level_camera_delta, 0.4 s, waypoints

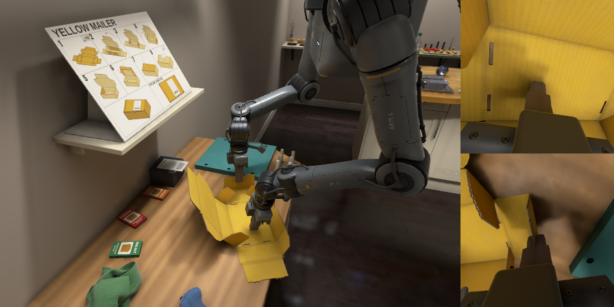R 32 679 956, 1 100 -5, -18 5 98, 2. L 80 733 748, -16 97 17, -18 -20 96, 0. Base. Camera 1569, 0 51 86, 100 0 0

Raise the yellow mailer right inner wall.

R505460472504500510499 L500510500499500501500 B500500500
